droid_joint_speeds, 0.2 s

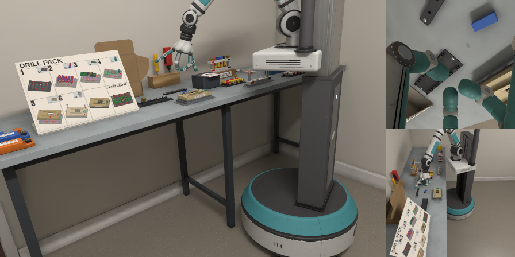R joints -28 19 116 0 26 -115, 542 260 957, 28 15 -95, -78 60 -14, 18, tips 0 -17 133, 106 -35 135, 10 14 133, -10 14 133, -112 -37 129. Torso joints 668. Base. Camera -376 1472 1183, 54 -77 -34, -83 -55 -8

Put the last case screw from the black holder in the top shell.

[0.14, 0.03, -0.04, 0.00, 0.04, -1.55, 0.88, 0.000, 0.000, 0.000, 0.000, 0.000, 0.000, 0.000, 0.000, 0.000, 0.000, 0.000, 0.000, 0.000, 0.000, 0.000, 0.000, 0.000, 0.000, 0.00]
